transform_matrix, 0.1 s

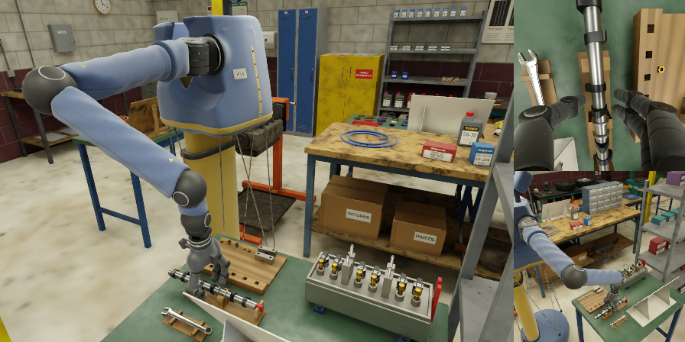R 513 -611 46, -4 13 -99, -7 99 13, 45, tips 0 -34 176, 15 33 178, -15 33 178. Camera 1124 -1098 763, -59 70 -41, 77 64 -2
matrix: -0.997 -0.072 -0.040 0.513 -0.077 0.989 0.128 -0.611 0.030 0.130 -0.991 0.046; gripper: 0.045; thumb: 0.000 -0.034 0.176; index: 0.015 0.033 0.178; middle: -0.015 0.033 0.178

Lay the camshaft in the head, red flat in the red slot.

matrix: -0.997 -0.072 -0.038 0.513 -0.076 0.989 0.127 -0.611 0.029 0.129 -0.991 0.043; thumb: 0.000 -0.035 0.176; middle: -0.015 0.034 0.178
